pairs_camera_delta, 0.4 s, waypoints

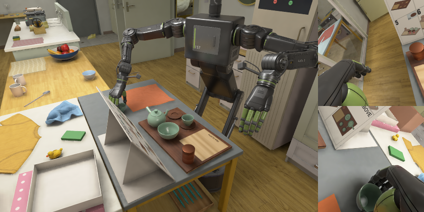R -221 3 1248, 5 85 52, -46 48 -75, 53, tips 15 12 125, 21 79 126, 4 80 126, -12 75 122, -28 77 110. L 326 59 777, 3 85 53, 62 -43 66, 96, tips 15 12 123, 21 -104 125, 4 -106 126, -12 -107 122, -28 -104 102. Base. Camera 1444, -3 -85 -52

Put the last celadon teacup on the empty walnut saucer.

R: position x=+0 y=+0 z=+0 grip=-18 thumb thumb_x=+1 thumb_y=+22 thumb_z=-3 index index_x=+0 index_y=-11 index_z=-1 middle middle_x=+1 middle_y=-6 middle_z=-1 ring ring_x=+0 ring_y=-1 ring_z=+0 little little_x=+0 little_y=-1 little_z=+0 | L: position x=+0 y=+0 z=+0 thumb thumb_x=+0 thumb_y=+0 thumb_z=+0 index index_x=+0 index_y=-2 index_z=+0 middle middle_x=+0 middle_y=+0 middle_z=+0 ring ring_x=+0 ring_y=+1 ring_z=+0 little little_x=+0 little_y=+1 little_z=+0 | base forward=+0 left=+0 turn_left=+0.0
